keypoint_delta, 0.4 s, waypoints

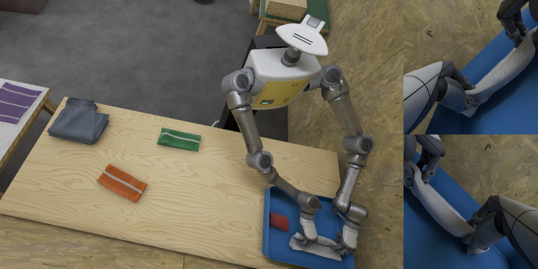R 625 1108 -89, -8 89 -44, 5 -44 -90, 6, tips 16 34 136, 26 55 136, 6 57 137, -12 54 132. L 795 1109 -123, -7 90 -44, 36 43 83, 0, tips 17 -40 135, 26 -56 136, 7 -56 137, -11 -52 131. Base. Camera 1150, 7 90 42, 100 -8 0

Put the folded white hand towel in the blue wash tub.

R501503509502503506501510516t508552473i492472485m499482490r500497499 L500504511502503511502505510t507452473i492528485m497518490r500500501 B500500500
